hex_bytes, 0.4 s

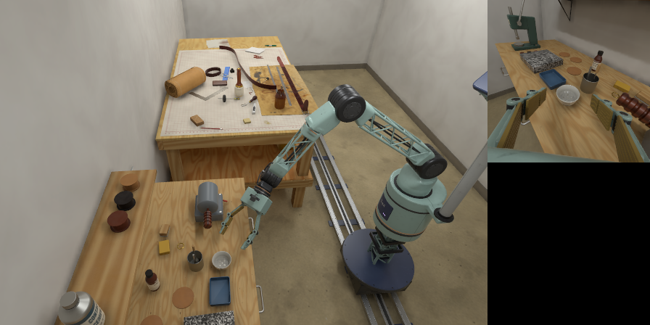R -50 1171 790, -53 53 -65, -77 0 63, 117. Base. Camera 2184, 0 66 75, 100 0 0

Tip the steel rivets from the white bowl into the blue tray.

7787F4B5B7FB7EE7EE5517FF804801
